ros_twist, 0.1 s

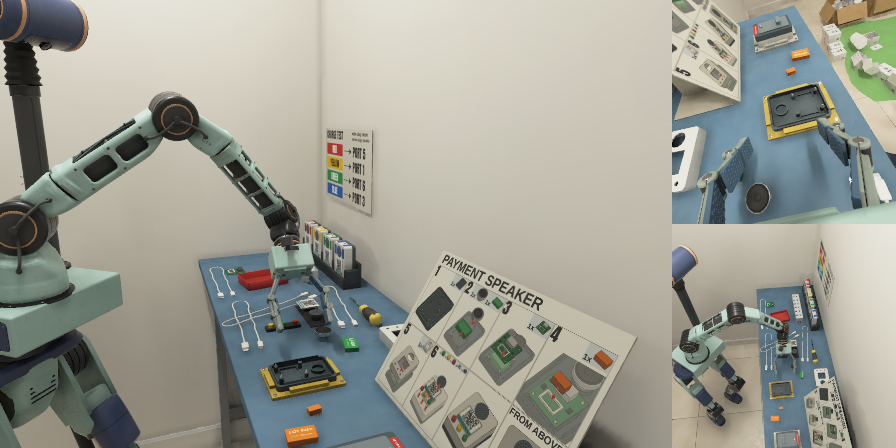R 525 240 904, 43 -54 -72, -78 -63 0, 101. Base. Camera 898 -672 1348, -30 93 -22, 95 31 0

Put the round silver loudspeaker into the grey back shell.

twist: {linear: {x: 0.001, y: 0.016, z: 0.035}, angular: {x: 0.00, y: 0.00, z: 0.04}}
gripper: {position: 0.081}
cmd_vel: {linear: {x: 0.000, y: 0.000}, angular: {z: 0.00}}
